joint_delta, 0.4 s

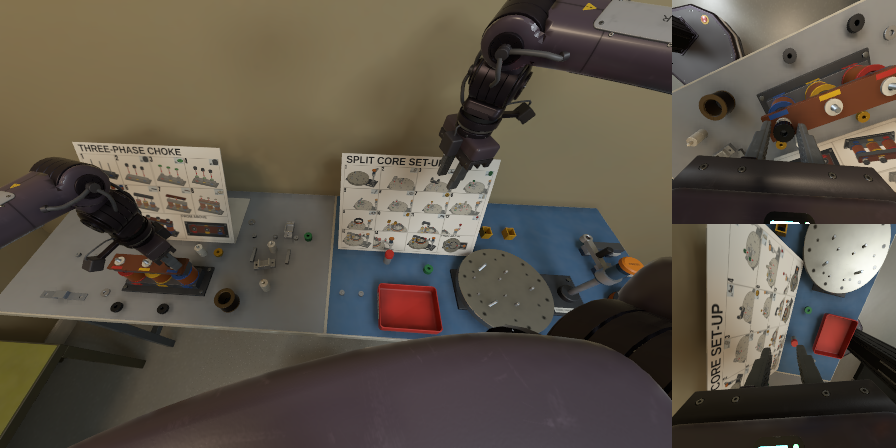R joints 136 61 -133 104 -84 20 36, 456 -355 313, 0 0 -100, -100 0 0, 33. L joints 83 55 -98 87 -77 -3 77, 503 324 132, 0 0 -100, 71 71 0, 35. Torso joints 868. Base. Camera 126 -17 708, 55 -14 -82, -24 -97 0

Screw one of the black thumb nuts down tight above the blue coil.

R499500500500501499500500 L507496489499504503974500
